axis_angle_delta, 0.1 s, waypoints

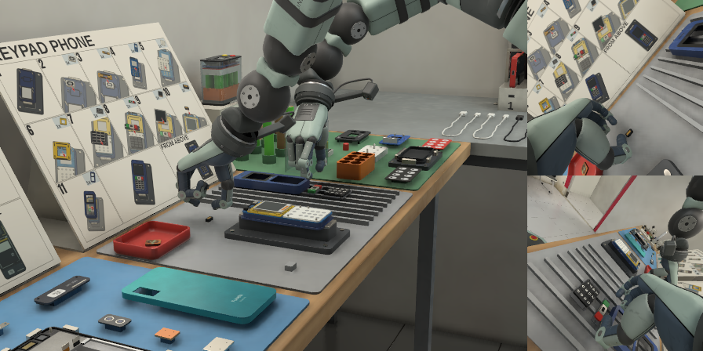R 491 -124 31, -7 1 -100, -3 100 1, 22, tips 13 16 90, 14 64 92, 5 37 62, -8 33 56. L 587 55 19, 3 1 -100, -100 -2 -3, 10, tips 15 -23 91, 15 -56 92, 5 -37 62, -8 -34 55. Base. Camera 62 909 354, 43 -86 -28, -90 -44 -2

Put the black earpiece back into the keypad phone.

right position: 0.0 0.0 0.0; gripper: 2.2; thumb: 0.0 0.0 0.0; index: 0.0 0.1 0.0; middle: 0.0 0.0 -0.1; ring: 0.0 0.0 0.0
left position: 0.1 -0.1 -1.8; rotation: 0.26 -0.50 -0.82 0.3; gripper: 0.5; thumb: 0.0 -0.3 -0.1; index: 0.0 0.3 -0.1; middle: 0.0 0.0 -0.1; ring: 0.0 0.0 -0.1
base: 0.0 0.0 0.0
